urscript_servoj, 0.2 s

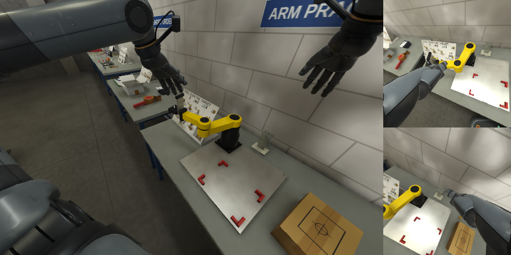R joints 102 54 -56 69 -91 106 -108, 577 -80 545, -22 36 -91, 82 -44 -38, 27, tips 58 103 74, 33 140 100, 6 152 102, -22 144 97. L joints -1 120 34 117 124 -84 67, 449 266 500, -25 -34 -90, -87 -32 37, 28, tips 58 -103 74, 33 -143 97, 6 -153 101, -22 -144 97. Torso joints 653. Base. Head 26 38. Camera 129 38 681, 71 35 -61, 44 -90 0
servoj([1.7798, 0.9431, -0.9861, 1.2036, -1.5832, 1.8443, -1.8768]) # right
rq_move(184) # right
set_thumb([0.058, 0.103, 0.074]) # right
set_index([0.033, 0.140, 0.100]) # right
set_middle([0.006, 0.152, 0.102]) # right
set_ring([-0.022, 0.144, 0.097]) # right
servoj([-0.0187, 2.0948, 0.5996, 2.0412, 2.1579, -1.4643, 1.1754]) # left
rq_move(180) # left
set_thumb([0.058, -0.103, 0.074]) # left
set_index([0.033, -0.143, 0.097]) # left
set_middle([0.006, -0.153, 0.101]) # left
set_ring([-0.022, -0.144, 0.097]) # left
set_torso([0.653])
set_base([0.000, 0.000, 0.0000])
set_head([0.4586, 0.6600])

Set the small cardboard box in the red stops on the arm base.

servoj([1.7806, 0.9421, -0.9863, 1.2037, -1.5836, 1.8446, -1.8760]) # right
set_index([0.033, 0.140, 0.099]) # right
set_ring([-0.022, 0.143, 0.097]) # right
servoj([-0.0195, 2.0944, 0.5986, 2.0424, 2.1563, -1.4622, 1.1759]) # left
rq_move(179) # left
set_index([0.033, -0.143, 0.096]) # left
set_middle([0.006, -0.153, 0.102]) # left
set_ring([-0.022, -0.144, 0.098]) # left
set_base([0.000, 0.000, -0.1166])
